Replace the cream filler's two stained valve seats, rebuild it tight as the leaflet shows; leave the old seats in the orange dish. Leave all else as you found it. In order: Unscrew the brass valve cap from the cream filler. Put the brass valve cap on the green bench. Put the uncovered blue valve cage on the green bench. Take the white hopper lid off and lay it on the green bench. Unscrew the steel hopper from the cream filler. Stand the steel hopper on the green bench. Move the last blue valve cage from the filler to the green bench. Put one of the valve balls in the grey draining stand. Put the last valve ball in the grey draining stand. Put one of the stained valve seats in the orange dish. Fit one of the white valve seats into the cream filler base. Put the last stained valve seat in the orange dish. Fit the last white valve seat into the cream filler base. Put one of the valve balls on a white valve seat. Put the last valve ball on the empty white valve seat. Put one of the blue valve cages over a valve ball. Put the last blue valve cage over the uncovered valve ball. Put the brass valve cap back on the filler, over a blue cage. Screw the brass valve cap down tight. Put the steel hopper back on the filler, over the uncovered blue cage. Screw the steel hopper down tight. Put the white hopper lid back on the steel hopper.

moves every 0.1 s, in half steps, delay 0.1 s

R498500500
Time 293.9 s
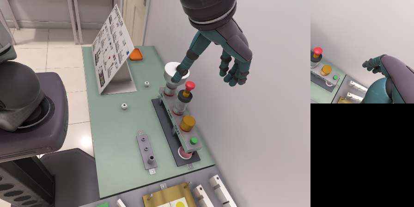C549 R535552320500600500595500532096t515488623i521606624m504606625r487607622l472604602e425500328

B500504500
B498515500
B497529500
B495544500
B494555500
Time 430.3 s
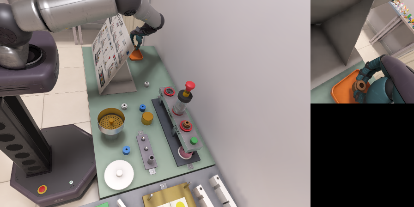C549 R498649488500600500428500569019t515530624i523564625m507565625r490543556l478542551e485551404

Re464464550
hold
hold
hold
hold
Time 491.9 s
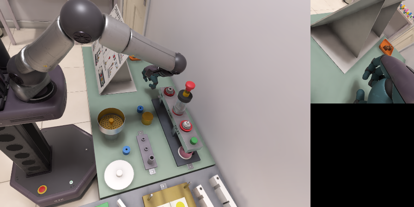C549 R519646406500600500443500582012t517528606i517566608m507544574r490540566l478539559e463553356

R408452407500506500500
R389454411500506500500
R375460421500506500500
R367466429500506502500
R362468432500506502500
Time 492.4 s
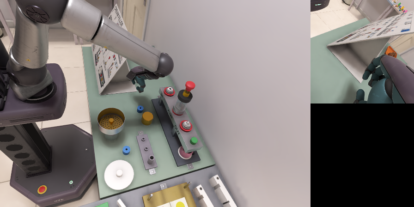C549 R501638390501600500447500585012t517528606i517566608m507544574r490540566l478539559e441540353

R362470434500506502500
R362470436500506502500
R365470439500506502500
R386474449500506502500
R410480460
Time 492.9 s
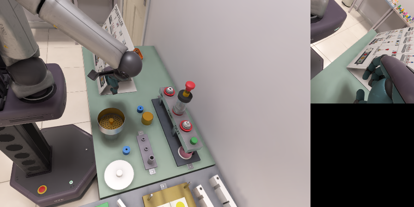C549 R475632377500600500450500587012t517528606i517566608m507544574r490540566l478539559e417532365

R444488475
hold
hold
hold
hold
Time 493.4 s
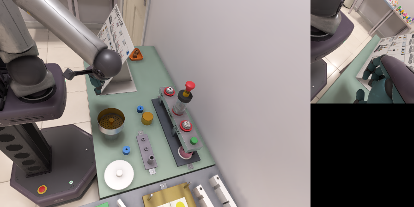C549 R466630373500600500452500587012t517528606i517566608m507544574r490540566l478539559e412531370

R498490479
R497482455500502500500
R493472421
R488468394500504500500
R484470375500506500500
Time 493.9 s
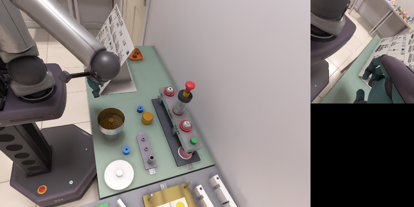C549 R465627364500600500452500588012t517528606i517566608m507544574r490540566l478539559e412531369

R477476365500506500500
R470490362500508500500
R463506364498510500500
R458528372498512500500
R452550381498512502500
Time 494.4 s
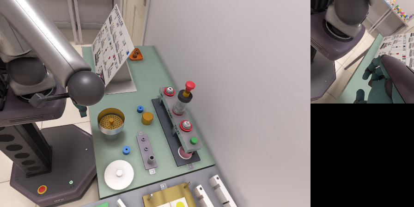C549 R460625339501600500458500591012t517528606i517566608m507544574r490540566l478539559e415532362

R448576400500514502500
R447596418500514502500
R448614443498516500500
R452624462498514500500
R454630483498514500500
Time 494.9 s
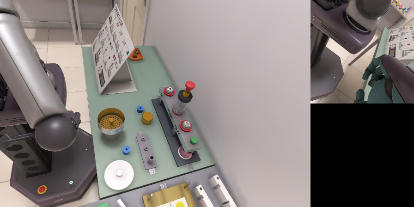C549 R450643323500600500467500594012t517528606i517566608m507544574r490540566l478539559e420536349

R460634498500514500500
R461636511500514500500
R466636520500512500500
R468634528498512500500
R471634533498512500500e516560405
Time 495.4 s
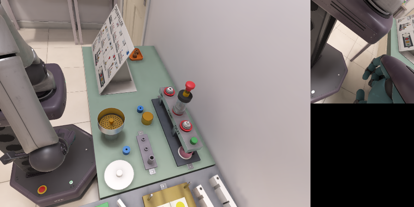C549 R443669324500600501475499597012t517528606i517566608m507544574r490540566l478539559e425543333

R474632540498512500500e507570400
R475632544500510500500e506580395
R476630548500510500500e500592394
R480624549500508500500e505596401
R485606544498508498500e505588420
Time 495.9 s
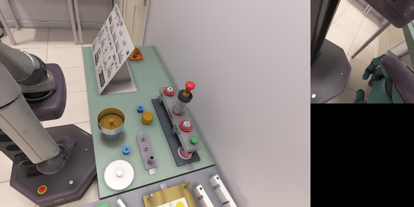C549 R438695332499600500482500598012t517528606i517566608m507544574r490540566l478539559e427559313

R489582537498506498500
R491552525
R495526513500502500500
hold
R500502502
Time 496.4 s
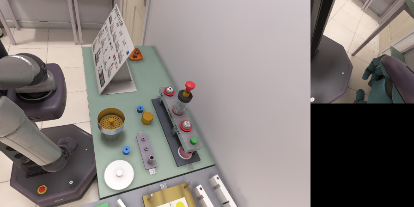C549 R437706337500600500484500599012t517528606i517566608m507544574r490540566l478539559e428568306

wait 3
R500500502
hold
R502500502
hold
hold
R500502502
R500508502e500508500
R500520502e500520500
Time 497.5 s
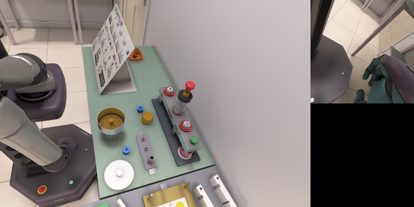C549 R437706337500600500484500599012t517528606i517566608m507544574r490540566l478539559e428569305

R500532500e500532502
R500544500e498544502
R500554500e500554500
R500566500e501566494
R500570502e503570493
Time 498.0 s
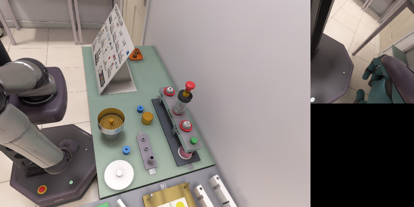C549 R437713337500600500484500599012t517528606i517566608m507544574r490540566l478539559e428577305

R500568502e503568494
R498562502e500562498
R498560502e500560500
R500560500e500560500
R500560500e500562500
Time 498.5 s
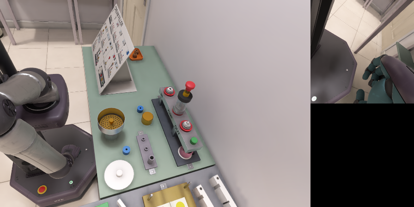C549 R437726337500600500484500599012t517528606i517566608m507544574r490540566l478539559e429590305

R500558500e500558500
R500556502e500556500
R500554502e500554502
R500558502e500558500
R500560500e500560500
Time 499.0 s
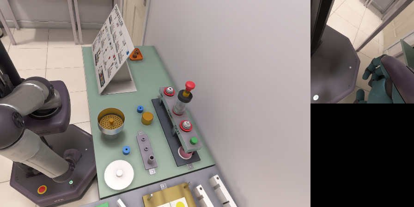C549 R437737337500600500484500599012t517528606i517566608m507544574r490540566l478539559e429601305

R500562500e500562500
R500562500e500562500
R500560502e500560500
R500558502e500558500
R500556502e498556500
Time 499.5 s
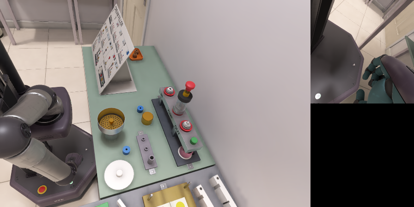C549 R437749337500600500484500599012t517528606i517566608m507544574r490540566l478539559e429613304

R500556500e500556500
R500556500e500556500
R500554500e500554502
R500556500e500556502
R500554500e497554504
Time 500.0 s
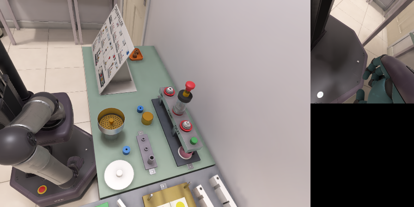C549 R437760337500600500484500599012t517528606i517566608m507544574r490540566l478539559e429623305

R500550502e497550507
R500540502e497540507
R500526502e497526506
Re498514502
R498506500
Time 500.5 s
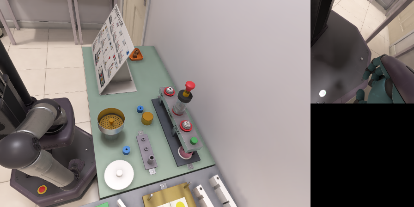C549 R437768337500600500484500599012t517528606i517566608m507544574r490540566l478539559e428631306

hold
hold
hold
R499514514500502500500
R498530530500504500500
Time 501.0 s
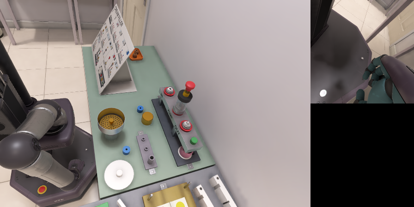C549 R437769337500600500485500599012t517528606i517566608m507544574r490540566l478539559e428631305

R497544548500508500500e500552467
R497552558500508500500
R497554567500508500500
R498554571500508498500
R498554573500508500500e515578466
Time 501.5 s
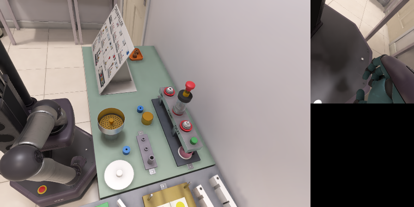C549 R436778348500600500489500599012t517528606i517566608m507544574r490540566l478539559e430642299

R498552575500510498500
R499548577500510500500
R499546577
R501544580500508500500
R499542579500508500500
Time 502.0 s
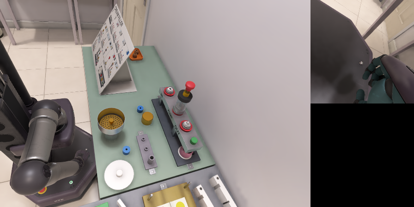C549 R436788362500600500495500600012t517528606i517566608m507544574r490540566l478539559e435658294

R500538582500508498500
R500536582500508498500
R500534584500508498500
R500532584500508500500
R501528580
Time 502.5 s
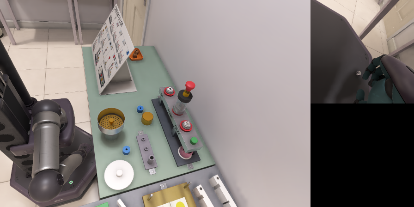C549 R436795378500600500500500600012t517528606i517566608m507544574r490540566l478539559e442675294

R501522569500504500500
R501514547500504500500
R499508526
hold
hold
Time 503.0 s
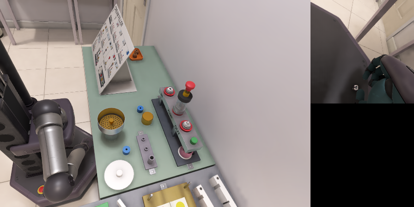C549 R437798387500600500503500600012t517528606i517566608m507544574r490540566l478539559e447685296

hold
hold
hold
Re509498506
Re520492510
hold
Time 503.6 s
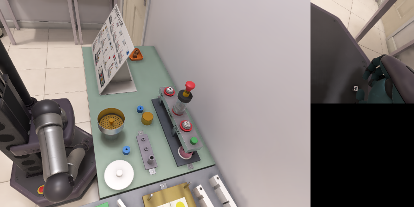C549 R436798387500600500503500600012t517528606i517566608m507544574r490540566l478539559e447685297

Re535488519
R500500500
R500502500e537490521
R500510500
R500518498
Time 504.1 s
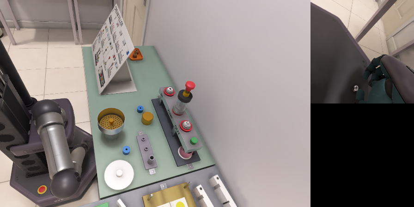C549 R437798387500600500503500600012t517528606i517566608m507544574r490540566l478539559e453683300

R500526498
R498528498
R500530498
R498526500
R500518500
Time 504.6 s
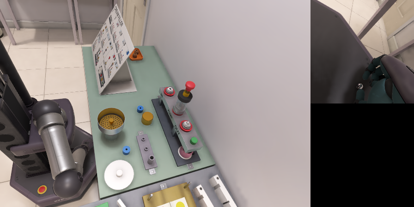C549 R437803387500600500503500600012t517528606i517566608m507544574r490540566l478539559e453688300

hold
R500504502
hold
hold
hold
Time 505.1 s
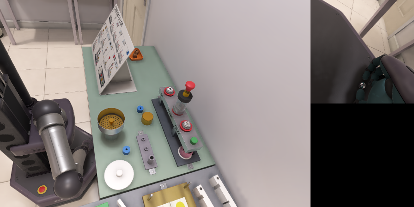C549 R436805387500600500503500600012t517528606i517566608m507544574r490540566l478539559e453689300

Rt500504500i501495500
hold
Rt500504500i500495500
Ri500495500
Rt500502500i500495500
Rt500502500i501495500
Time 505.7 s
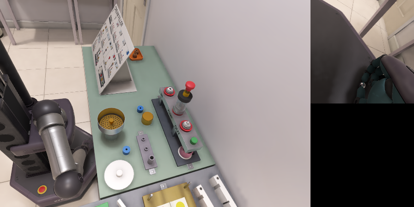C549 R437805387500600500503500600003t517533606i518559608m507544574r490540566l478539559e453689300

Rt500503500i500499500
Rt500500499i500498499
Rt501502498i501496498m500500497r500500497l501500498
Ri501496497
Rt501504498i501496498m500500497l501500497
